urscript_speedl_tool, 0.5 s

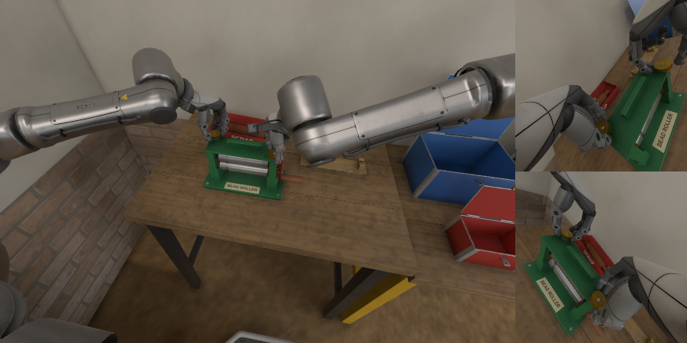R 46 411 442, 1 100 -1, -15 1 99, 40, tips 14 23 134, 26 79 136, 7 79 135, -11 43 71. L -122 411 523, 1 100 0, -65 0 -76, 25, tips 15 -30 136, 26 -70 137, 6 -71 137, -11 -67 132. Base. Head 9 47. Camera 572, 0 74 67, 100 0 0

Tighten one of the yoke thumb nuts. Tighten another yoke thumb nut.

speedl(in_tool([0.000, 0.001, -0.001, 0.00, 0.00, -0.40]), a=5) # right
rq_move(230) # right
set_thumb([0.002, 0.033, -0.009]) # right
set_index([-0.001, -0.021, -0.005]) # right
set_middle([0.000, -0.021, -0.005]) # right
set_ring([0.000, 0.000, 0.000]) # right
speedl(in_tool([-0.001, -0.001, -0.001, 0.00, 0.00, -0.02]), a=5) # left
rq_move(237) # left
set_thumb([0.013, -0.099, -0.050]) # left
set_index([-0.007, 0.055, -0.025]) # left
set_middle([-0.001, 0.024, -0.013]) # left
set_ring([0.000, 0.003, 0.000]) # left
set_base([0.000, 0.000, 0.000])
set_head([0.00, 0.00])
